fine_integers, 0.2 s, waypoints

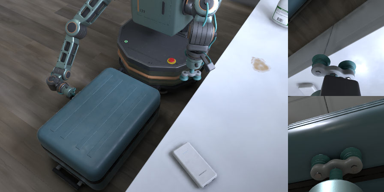R 594 -150 166, 0 100 0, 100 0 1, 0. L 462 374 503, 5 -1 -100, -62 78 -4, 40. Camera 1070 583 1145, -53 -36 -77, -56 83 -1
59436,-14958,16649,-12038,-12143,-12108,0,46205,37447,50332,-10266,29241,-356,4000

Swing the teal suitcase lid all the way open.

59468,-15146,16631,-12041,-12160,-12103,0,46201,37482,50291,-10294,29241,-297,4000
